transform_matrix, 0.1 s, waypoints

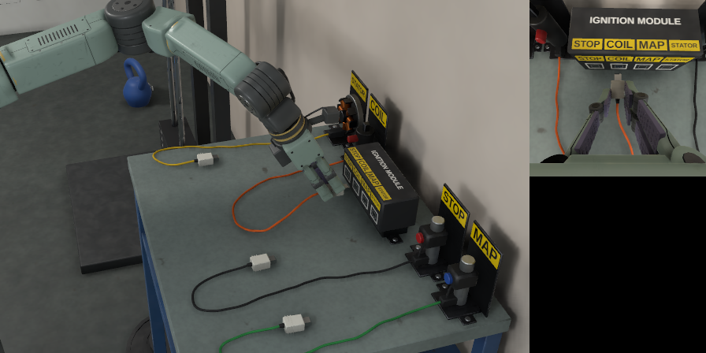R 900 -111 69, 49 12 -86, 25 -97 0, 21. Camera 730 -1192 883, 4 80 -59, 100 -5 0
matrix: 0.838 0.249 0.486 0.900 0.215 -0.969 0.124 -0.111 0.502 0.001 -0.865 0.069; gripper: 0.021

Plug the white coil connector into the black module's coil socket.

matrix: 0.849 0.249 0.467 0.910 0.217 -0.969 0.121 -0.110 0.483 -0.002 -0.876 0.070; gripper: 0.001
